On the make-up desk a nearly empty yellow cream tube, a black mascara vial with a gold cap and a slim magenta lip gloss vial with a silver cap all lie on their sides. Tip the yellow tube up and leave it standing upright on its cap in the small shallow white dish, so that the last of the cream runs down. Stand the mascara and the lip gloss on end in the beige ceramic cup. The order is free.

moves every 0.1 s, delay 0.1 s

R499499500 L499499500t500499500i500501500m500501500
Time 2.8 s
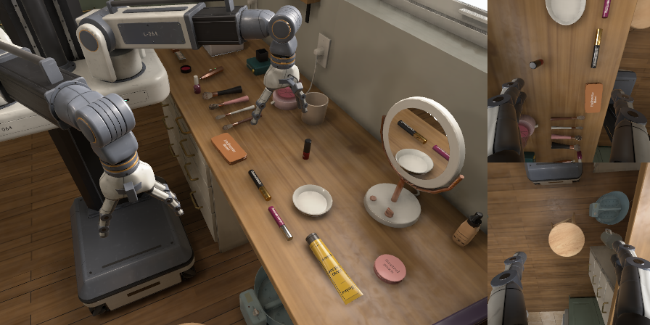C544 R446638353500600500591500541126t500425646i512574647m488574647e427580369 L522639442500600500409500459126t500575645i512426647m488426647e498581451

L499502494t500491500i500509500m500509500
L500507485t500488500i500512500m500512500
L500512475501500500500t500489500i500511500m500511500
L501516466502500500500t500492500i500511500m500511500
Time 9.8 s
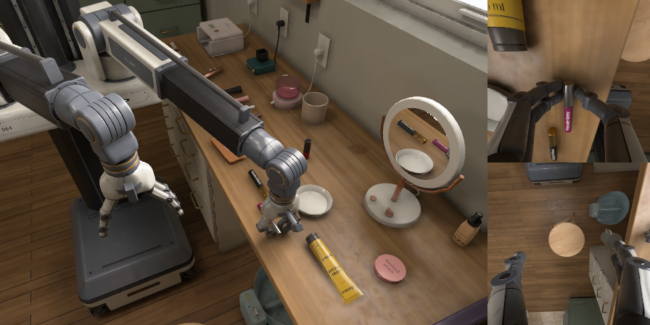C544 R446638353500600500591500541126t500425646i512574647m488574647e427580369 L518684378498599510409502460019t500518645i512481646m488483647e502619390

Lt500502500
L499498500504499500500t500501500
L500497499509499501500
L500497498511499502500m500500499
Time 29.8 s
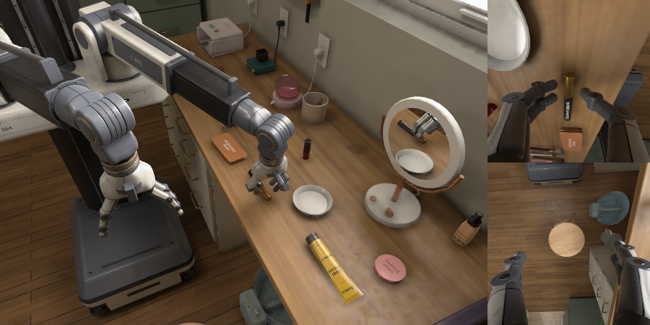C544 R446638353500600500591500541126t500425646i512574647m488574647e427580369 L512680408496598521409505459033t500526645i512475647m488475646e496616411

L499508501
L499504501
hold
hold
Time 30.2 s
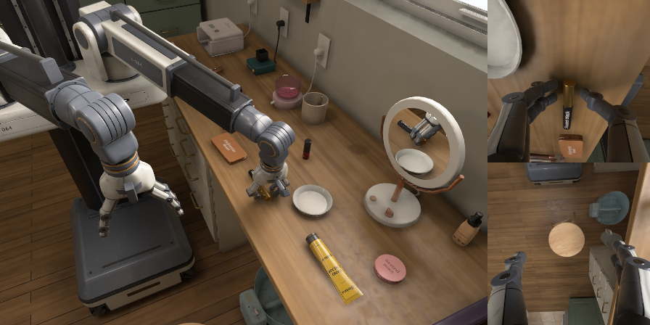C544 R446638353500600500591500541126t500425646i512574647m488574647e427580369 L513684408495598521409504459033t500526645i512475646m488475646e496619411

Lt500496500i500504500m500504500
Lt500495500i500505500
Lm500504500
Lt500495500i500505500m500504500
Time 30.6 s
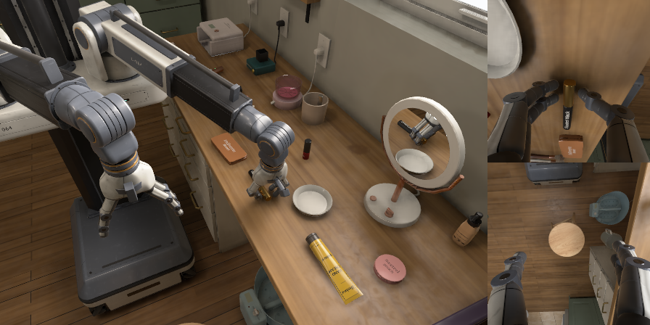C544 R446638353500600500591500541126t500425646i512574647m488574647e427580369 L512684408495598521409504459027t500522645i512478646m488478646e496619411

Lt500495500i500505500m500504500
Lt500495500i500505500m500504500
Lt500495500i500505500m500504500
Lt500495500i500505500m500504500
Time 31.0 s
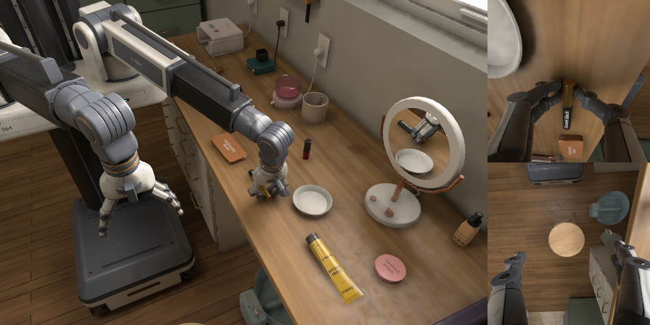C544 R446638353500600500591500541126t500425646i512574647m488574647e427580369 L513684408495598521409504459017t500516645i512482647m488483646e496619411

Lt500498500i500505500m500505500
Li500501500m500501500
Lt500496498i500503499m500502499
L499500500t500492497i500505498m500504498
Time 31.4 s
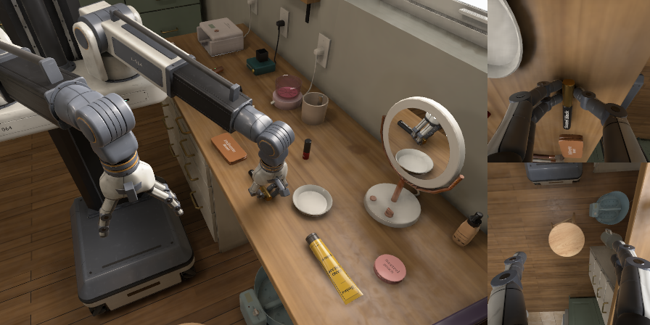C544 R446638353500600500591500541126t500425646i512574647m488574647e427580369 L513684408495598521409505459015t500515646i512483647m488484647e496619411

L499499500t500491497i500506498m500506498
L499492500498500499500t500492497
L499485502495500498500i500506498
L502479508492499496500
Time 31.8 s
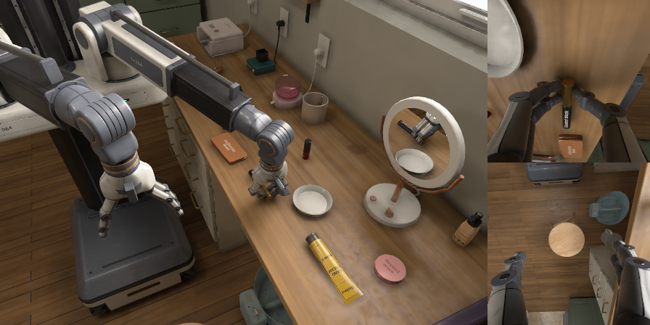C544 R446638353500600500591500541126t500425646i512574647m488574647e427580369 L513682408497598518409504459013t500514645i512483647m488484647e495617413

L505477516489497494500
L509476523486496492500
L511475529485495491500
L514475535484494491500
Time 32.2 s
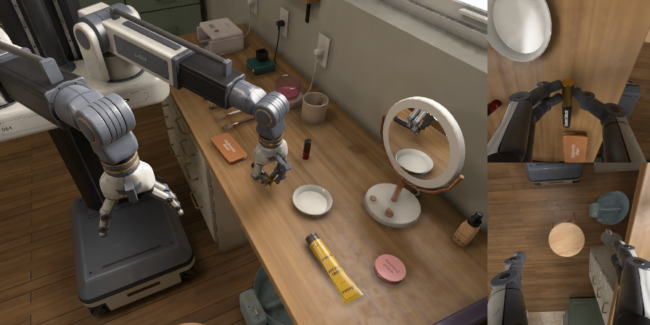C544 R446638353500600500591500541126t500425646i512574647m488574647e427580369 L516674414504600503411505455013t500514645i512483646m488484647e493610424

L516474539484494490500
L518474542484494489500
L518474544484494488500
L519474547484493488500
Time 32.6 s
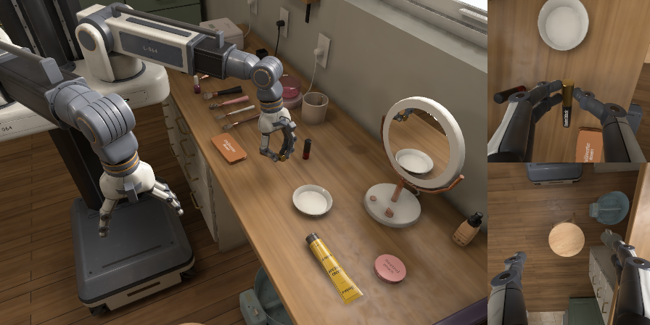C544 R446638353500600500591500541126t500425646i512574647m488574647e427580369 L523664429519596482416506446013t500514645i512483646m488484647e489603448

L520475549484493488500
L521475549485493488500
L521475550485493488500
L520475550485493488500
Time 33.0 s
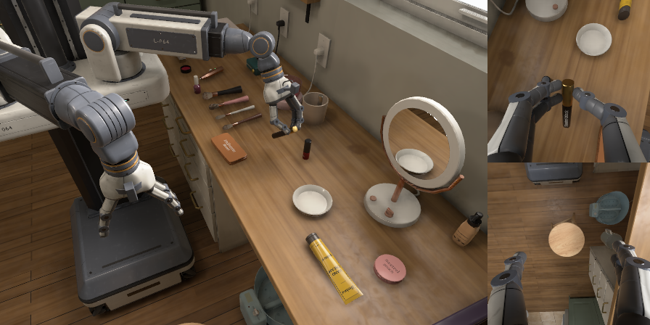C544 R446638353500600500591500541126t500425646i512574647m488574647e427580369 L532654448537586464423506437013t500514645i512483646m488484647e485600472

L519476550486493487500
L519478549486493487500
L518479548486492486500
L517480546487492486500
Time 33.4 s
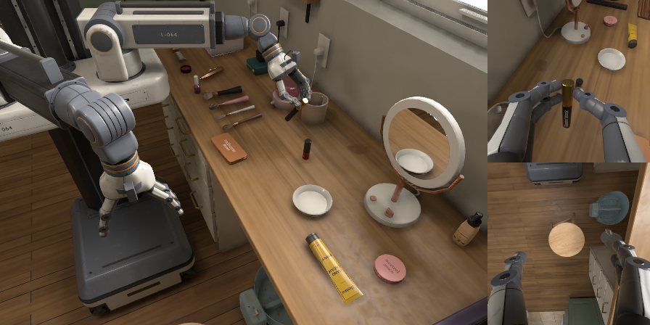C544 R446638353500600500591500541126t500425646i512574647m488574647e427580369 L541644468554569452430505428013t500514645i512483646m488484647e482600493

L514480544487492486500
L513482541487492486500
L512484538488491485500
L510486534489492485500
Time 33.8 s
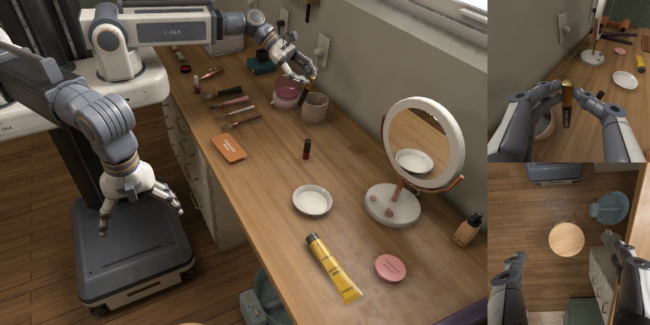C544 R446638353500600500591500541126t500425646i512574647m488574647e427580369 L547637486571548449440504420013t500514645i512483646m488484647e480604509

L508489530490492486500
L507492523492493488500
L505494516494495491500
L503496509497497495500m500507497
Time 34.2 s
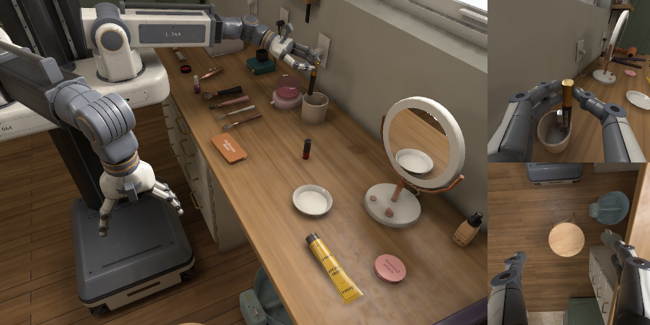C544 R446638353500600500591500541126t500425646i512574647m488574647e427580369 L551633497583528452449503414013t500514645i512483646m488484647e477610517

L501497504499499497500
hold
hold
hold
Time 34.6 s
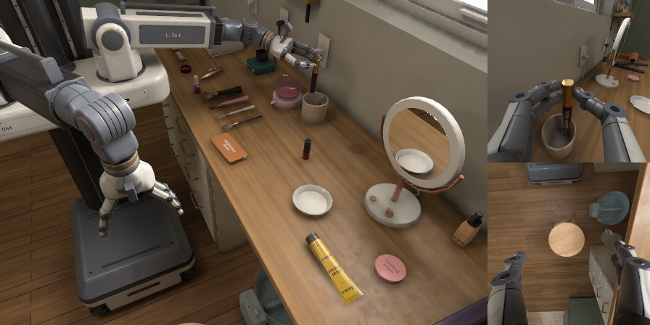C544 R446638353500600500591500541126t500425646i512574647m488574647e427580369 L552632499585524453450503413013t500514645i512483646m488484646e477612519

L499499500
hold
L498499500
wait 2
L499499500
hold
L500501500
L501514500499500499500
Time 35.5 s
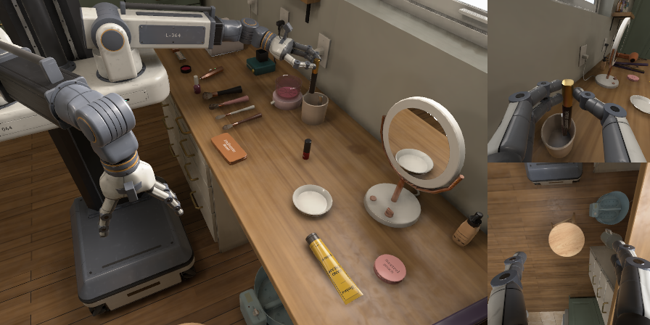C544 R446638353500600500591500541126t500425646i512574647m488574647e427580369 L552632499585524453450503413013t500514645i512483646m488484646e477612519

L501529500498499498500
L501543500498494498500
L500549499499488499500
L499549497500485500500
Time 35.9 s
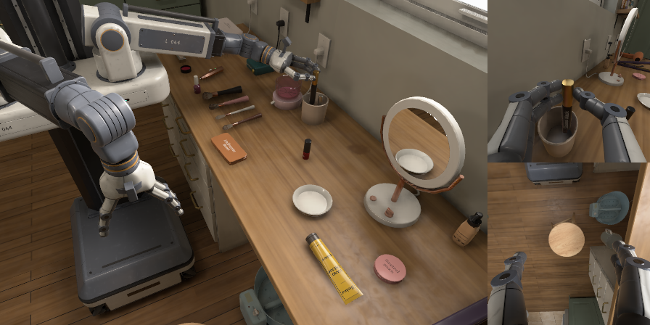C544 R446638353500600500591500541126t500425646i512574647m488574647e427580369 L553646499588521457455502411013t500514645i512483646m488484646e477622518

L498543498500486501500
L498527499500491501500
hold
hold
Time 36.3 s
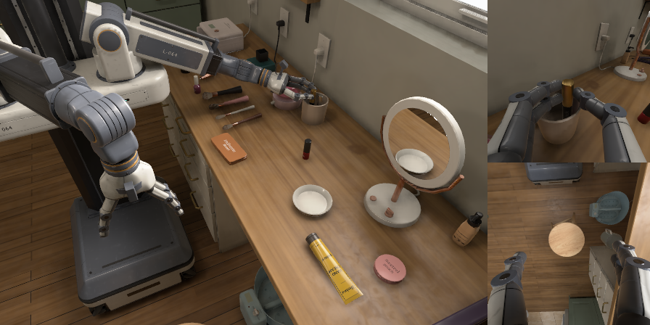C544 R446638353500600500591500541126t500425646i512574647m488574647e427580369 L553661499593521471470502405013t500514645i512483646m488484646e474636510

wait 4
L499498500
hold
hold
hold
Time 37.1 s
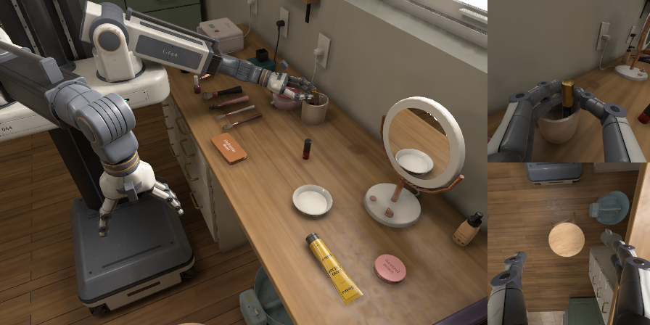C544 R446638353500600500591500541126t500425646i512574647m488574647e427580369 L553661498593522471470502405013t500514645i512483646m488484646e474635510

L499500500500501499500
L499502500
L499503501
L499502501
L499502500
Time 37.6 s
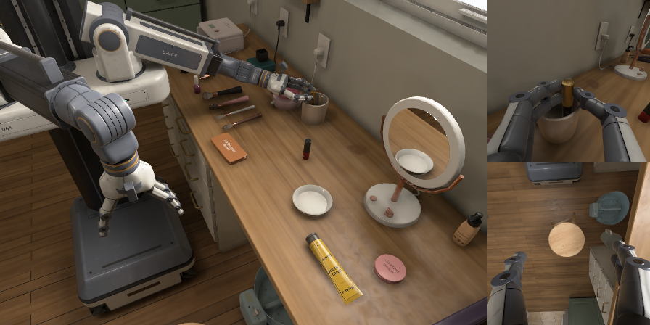C544 R446638353500600500591500541126t500425646i512574647m488574647e427580369 L552662498593521470469502405013t500514645i512483646m488484646e474637510

L499498500
hold
hold
hold
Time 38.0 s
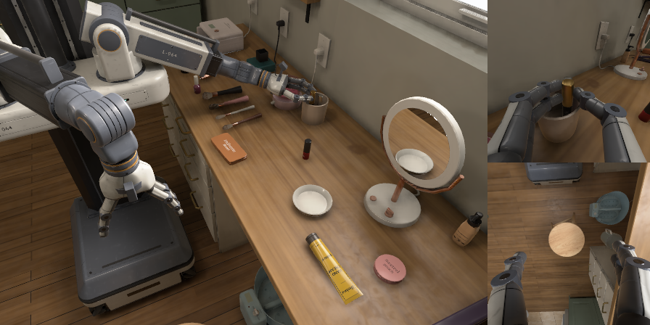C544 R446638353500600500591500541126t500425646i512574647m488574647e427580369 L552662499593521470469502405013t500514645i512483646m488484646e474637511

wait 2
Lt500494498m500505499
Lt500498499i500502499m500502499
Lt500501500i500499500m500499500
Lt500502500i500498500m500498500
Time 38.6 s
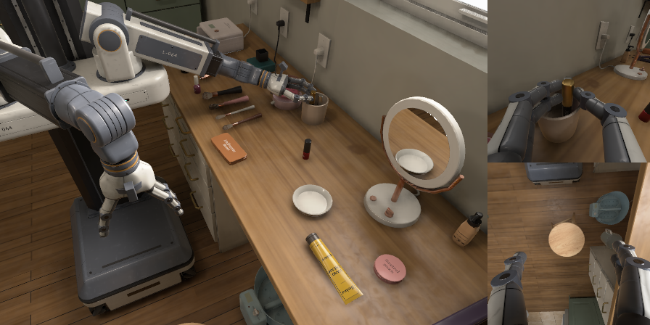C544 R446638353500600500591500541126t500425646i512574647m488574647e427580369 L552662499593521470469502405015t500515646i512483646m488483646e474637511

Lt500503500i500497500m500497500
Lt500504500i500496500m500496500
Lt500508500i500494500m500494500
Li500497500m500496500
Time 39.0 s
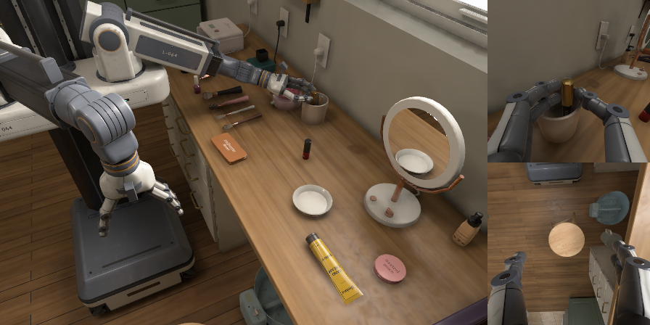C544 R446638353500600500591500541126t500425646i512574647m488574647e427580369 L552662499593521470469502405022t500518646i512479647m488480646e474637511

hold
hold
hold
L499494500501501500500
L499488500501502500500
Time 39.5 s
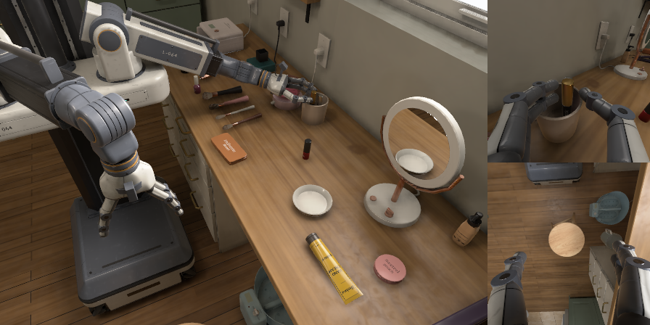C544 R446638353500600500591500541126t500425646i512574647m488574647e427580369 L552662499593521470469502405030t500524646i512477647m488477646e474637511

L497477501500505500500
L495468502500507500500
L496473502500506500500
hold
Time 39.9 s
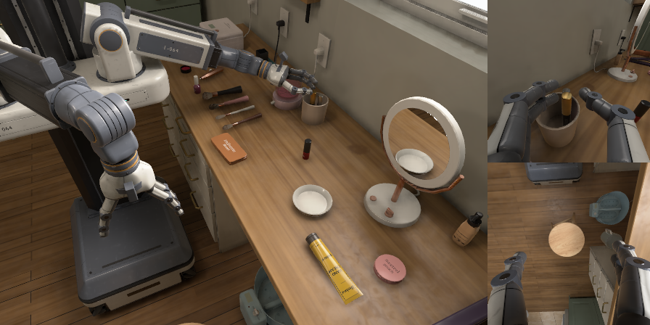C544 R446638353500600500591500541126t500425646i512574647m488574647e427580369 L551652499591522464462503407030t500524646i512477647m488477646e474630513

hold
hold
hold
L500490494501501501500t500507500i500493500m500493500
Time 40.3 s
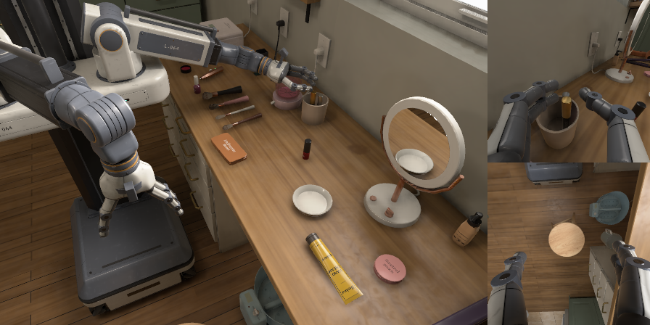C544 R446638353500600500591500541126t500425646i512574647m488574647e427580369 L551651499590521463461503408030t500524646i512477647m488477646e474628514

L502483486502503502500t500511500i500489500m500488500
L502481476503505504500t500510500
L502486468504506506500m500494500
L502490459504507507500
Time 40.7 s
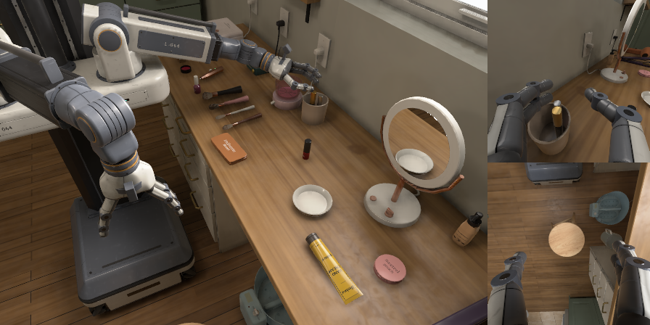C544 R446638353500600500591500541126t500425646i512574647m488574647e427580369 L552646490587528458456504410051t500535646i512467647m488466647e476621509

L502495453505508507500
L500499448505508508500
L498501445506508509500
L497503443506508510500
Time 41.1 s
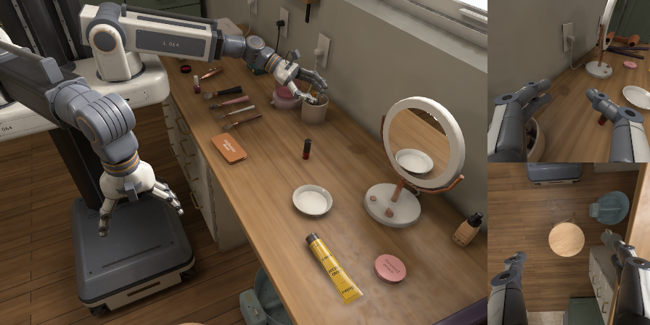C544 R446638353500600500591500541126t500425646i512574647m488574647e427580369 L553645472579538453447505415052t500535646i512466647m488466647e479616500

L497506442507509511500
L497507442508509511500
L497508443508509510500
L496509443509509510500
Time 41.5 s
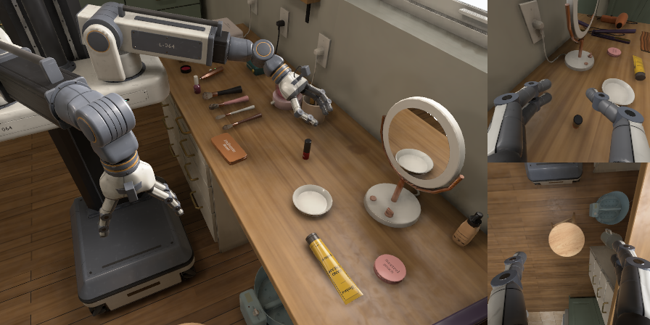C544 R446638353500600500591500541126t500425646i512574647m488574647e427580369 L552649446565556449435505424052t500535646i512466647m488466647e487610480

L495510444509509510500
L495511443510508510500
L495512443510508510500
L495512443510508510500
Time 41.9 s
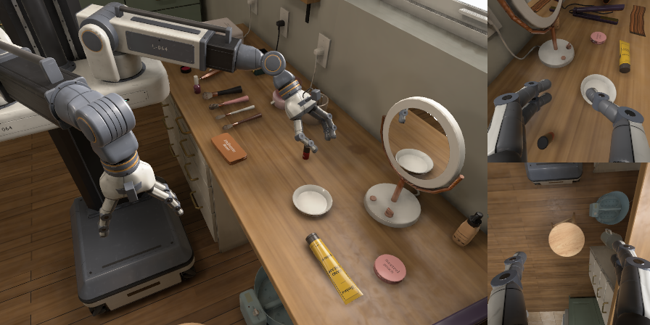C544 R446638353500600500591500541126t500425646i512574647m488574647e427580369 L550654425552569450427505431052t500535646i512466647m488466647e493608466

L495512444510508509500
L494512444510508509500
L494513443510508508500
L495514443510507507500
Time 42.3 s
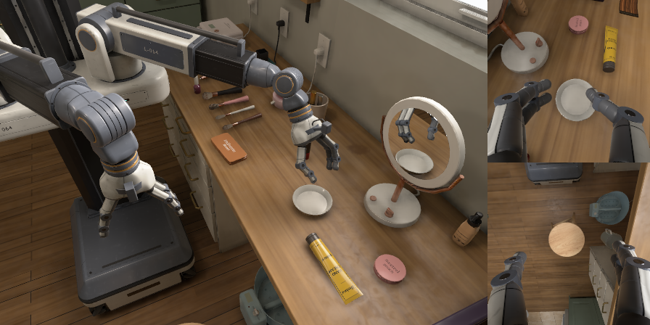C544 R446638353500600500591500541126t500425646i512574647m488574647e427580369 L548660402537582456420504441052t500535646i512466647m488466647e501607443

L495515444510507506500
L495515446509507506500
L495514448508506505500
L495514452508505504500
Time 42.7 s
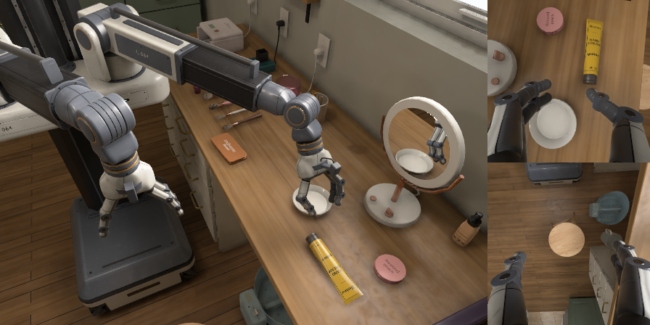C544 R446638353500600500591500541126t500425646i512574647m488574647e427580369 L546668377524591466413505450052t500535646i512466647m488466647e510609413

L495513457507504504500
L496511466505503503500
L497509476504503502500
L498505487
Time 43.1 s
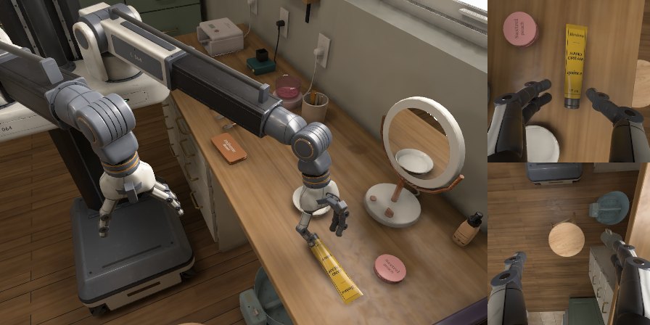C544 R446638353500600500591500541126t500425646i512574647m488574647e427580369 L544673363519594473411505455052t500535646i512466647m488466647e513612396

L499501494
hold
hold
hold
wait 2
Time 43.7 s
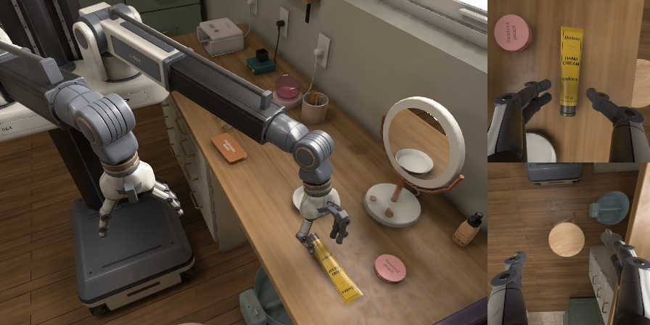C544 R446638353500600500591500541126t500425646i512574647m488574647e427580369 L544674361518595473411505456052t500535646i512466647m488466647e514613394

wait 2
L499508501
L499518501
L499522500
L499517500
L499510500
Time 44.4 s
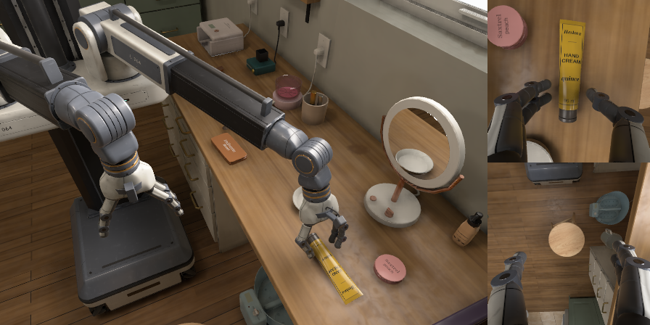C544 R446638353500600500591500541126t500425646i512574647m488574647e427580369 L544680361518595473411505455052t500535646i512466647m488466647e514618394

L499505501
hold
L499499501
hold
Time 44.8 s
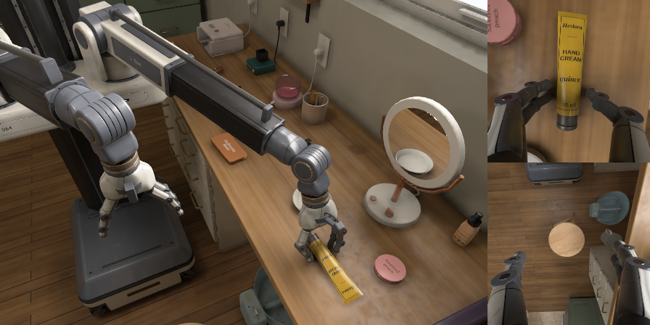C544 R446638353500600500591500541126t500425646i512574647m488574647e427580369 L544684361518595473411505456052t500535646i512466647m488466647e514621394

hold
Lt500495500i500505500m500505500
hold
Lt500495500i500505500m500505500
Lt500494500i500505500m500505500
Lt500494500i500505500m500505500
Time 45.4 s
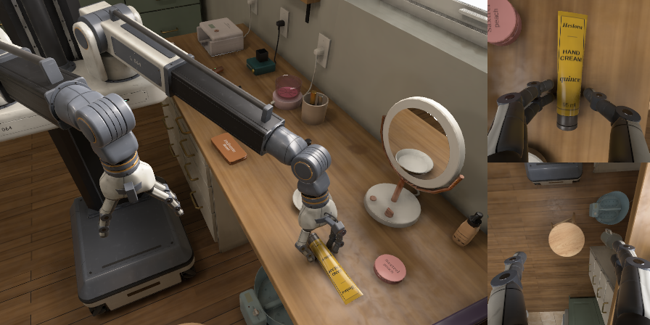C544 R446638353500600500591500541126t500425646i512574647m488574647e427580369 L544684361518595473411505456043t500530646i512471647m488471647e514621394

Lt500494500i500505500m500505500
Lt500494500i500505500m500505500
Lt500499500i500505500m500505500
Lt500498500i500501500m500501500
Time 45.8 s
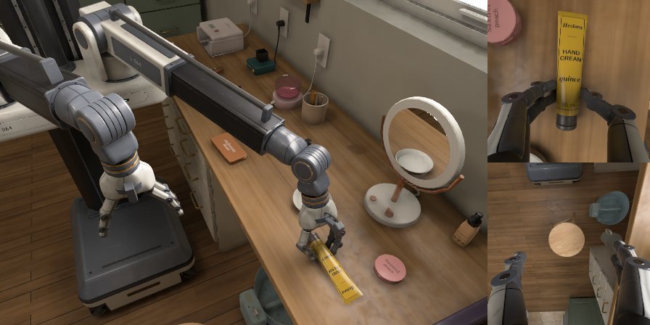C544 R446638353500600500591500541126t500425646i512574647m488574647e427580369 L544684361518595473411505456033t500525646i512475647m488475647e514621394

Lt500495498i500503499m500502499
Lt500490497i500505498m500504498
Lt500489497i500507498m500506498
L496499503502500500500
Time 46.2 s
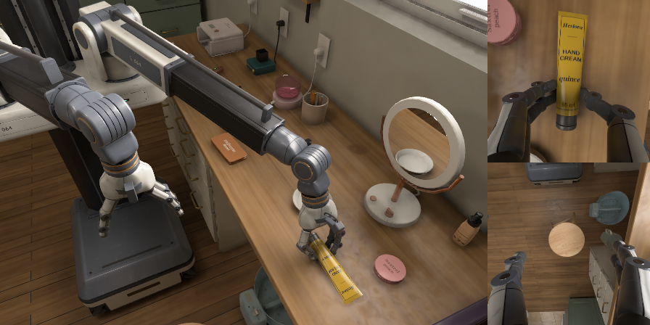C544 R446638353500600500591500541126t500425646i512574647m488574647e427580369 L544684361518595473411505456031t500524646i512475647m488476646e514621394

L490499508505500502500t500491497
L483499514510500505500i500508498m500507498
L476499520514499507500
L472499524516499508500
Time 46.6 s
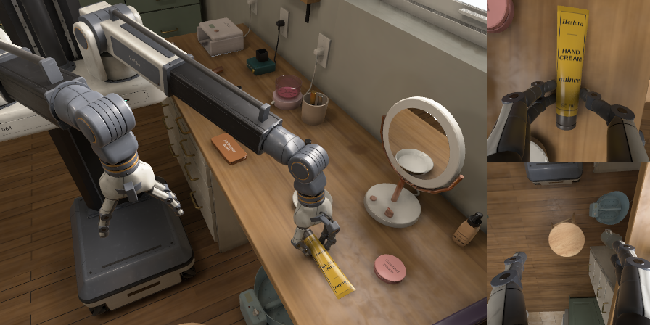C544 R446638353500600500591500541126t500425646i512574647m488574647e427580369 L540684365514597482410505456031t500523645i512475647m488476646e512620393

L471500525517499509500
L471500524518499509500
L471499524518499509500
L471498524518499509500
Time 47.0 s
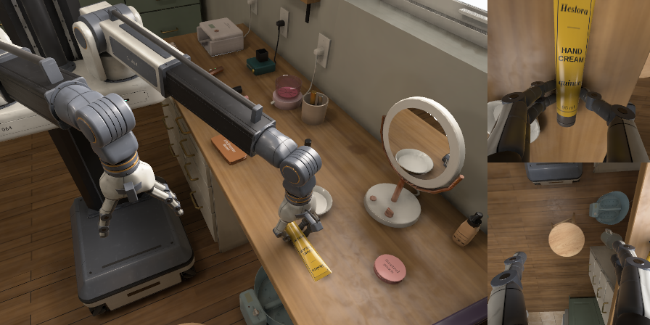C544 R446638353500600500591500541126t500425646i512574647m488574647e427580369 L528684375503600505411505456031t500523645i512475647m488476646e508618390

L472498524518499509500
L472498523518499509500
L472498524518499509500
L471498524518499509500
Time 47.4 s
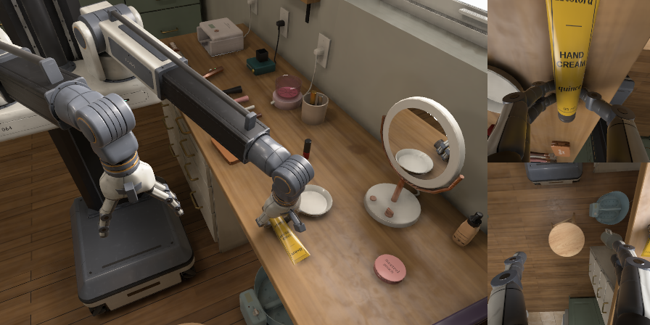C544 R446638353500600500591500541126t500425646i512574647m488574647e427580369 L516684386491595529411505456030t500523645i512477646m488476646e505620386

L471498524517499509500
L474498522516499508500i500504499
L479499518513499506500
L485495512508500504500
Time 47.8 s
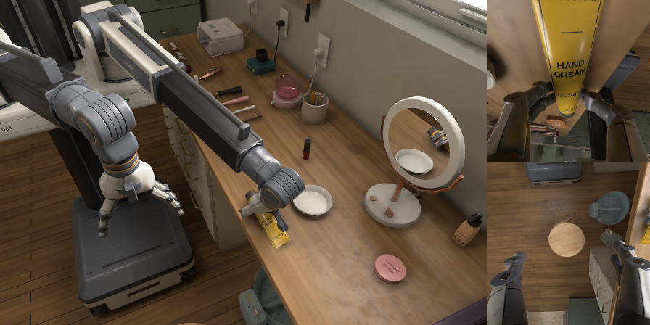C544 R446638353500600500591500541126t500425646i512574647m488574647e427580369 L505684395480585550411505456028t500522645i512479646m488476646e501625384

L492487506501500501500
L499481503494501498500
L503480502489501495500
L506481503486502494500
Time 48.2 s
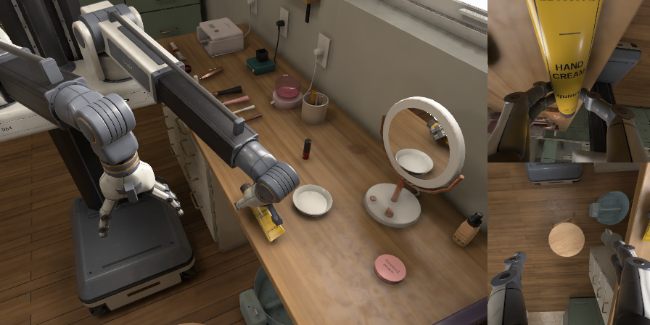C544 R446638353500600500591500541126t500425646i512574647m488574647e427580369 L503679398481585549410505456028t500522645i512479646m488476646e498623385

L509482504484502493500t500493498m500509498
L512483504482502493500
L514484504481503492500
L516485505481503492500
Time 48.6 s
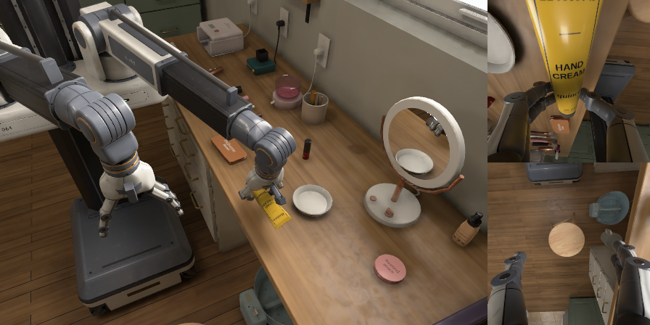C544 R446638353500600500591500541126t500425646i512574647m488574647e427580369 L508673398490595528409503458028t500522645i512479646m488476646e496612397

L517486505481503492500
L518487505480502493500
L519488505480502493500
L520489506481502492500
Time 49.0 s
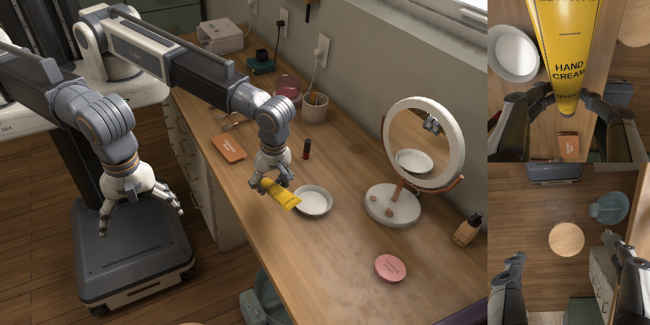C544 R446638353500600500591500541126t500425646i512574647m488574647e427580369 L515668399501600502408501460028t500522645i512479646m488476646e495605412

L521490506481503492500
L521491505480503493500
L521493505480502493500
L521494505480502493500
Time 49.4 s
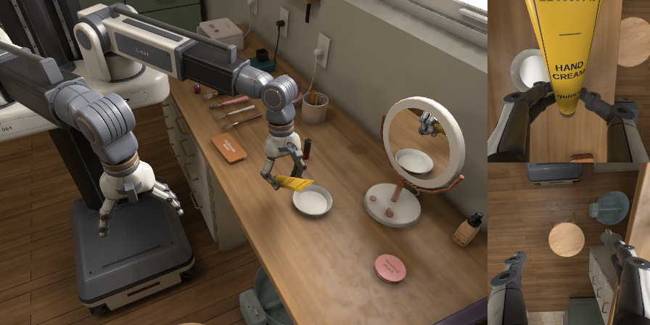C544 R446638353500600500591500541126t500425646i512574647m488574647e427580369 L524664400510596475407500463028t500522645i512479646m488476646e496603428

L521495506481502493500
L520496505481502493500
L519497504480502493500
L518499504480502493500
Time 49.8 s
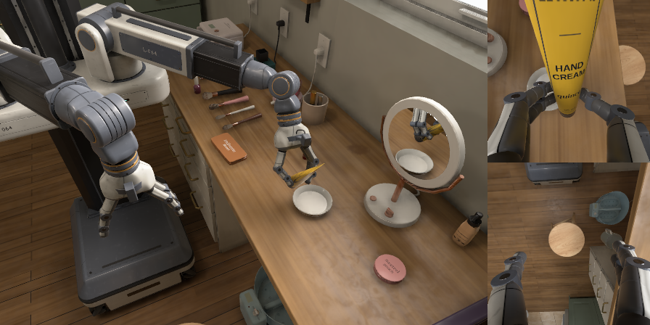C544 R446638353500600500591500541126t500425646i512574647m488574647e427580369 L534663401518583447406499466028t500522645i512479646m488476646e500609445

L517500505480502493500
L515503504480502493500
L513504504480502493500
L511506503481502493500
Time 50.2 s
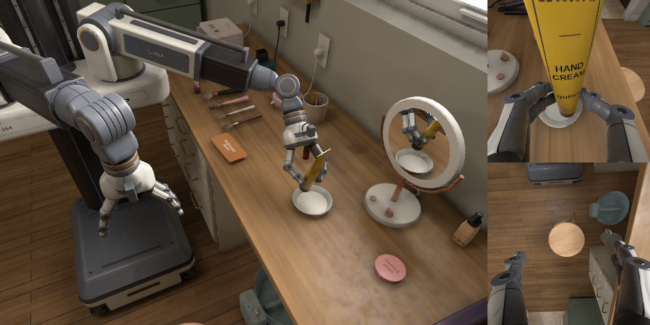C544 R446638353500600500591500541126t500425646i512574647m488574647e427580369 L540664402523566428405499469028t500522645i512479646m488476646e502616453

L508508503482501494500
L505510502484501495500
L502512501487500496500
L500510501492500497500
